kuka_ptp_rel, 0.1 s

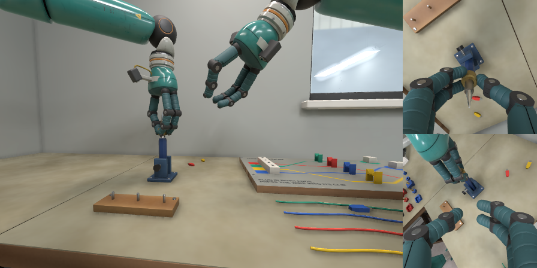R joints 100 53 -42 106 -86 74 -61, 515 19 185, 19 65 -74, 75 -58 -32, 19, tips 0 -19 146, 12 18 147, -12 17 146. L joints 127 59 -87 86 -72 90 109, 557 156 111, 0 1 -100, 57 82 1, 12, tips 0 16 145, 12 -12 146, -12 -13 146. Torso joints 395. Base. Camera 188 11 122, 99 12 -6, 12 -99 0

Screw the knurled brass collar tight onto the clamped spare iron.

R: GRIP(19.4)
L: PTP_REL {A1 -0.84, A2 -0.01, A3 1.31, A4 -0.04, A5 -0.54, A6 0.60, A7 -11.44}
L: GRIP(0.0)
